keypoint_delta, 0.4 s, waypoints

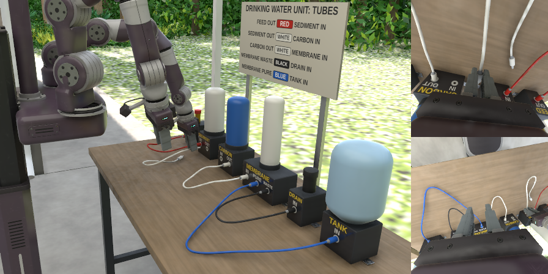R -115 382 1078, 10 95 28, -48 -20 86, 28. L -43 546 1492, 20 97 12, -53 0 85, 14. Base. Camera 636, 1 32 95, 100 -2 0

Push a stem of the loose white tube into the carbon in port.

R500500500 L535510507518498490501498512 B500500500
